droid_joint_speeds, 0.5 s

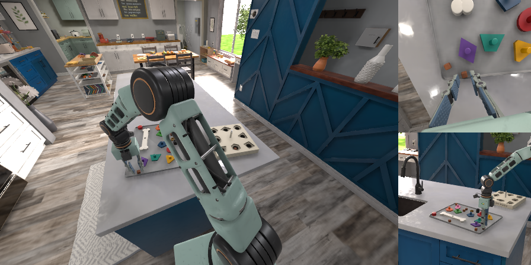R joints -24 38 16 92 -13 51 38, 467 312 46, 0 0 -100, 11 -99 0, 31. Torso joints 405. Base. Head -16 41. Camera 1 112 630, 73 -20 -65, -27 -96 0

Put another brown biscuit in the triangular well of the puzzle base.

[0.00, 0.02, -0.01, 0.00, -0.01, -0.02, 0.00, 0.90, 0.000, 0.000, 0.000, 0.000, 0.00, 0.00]
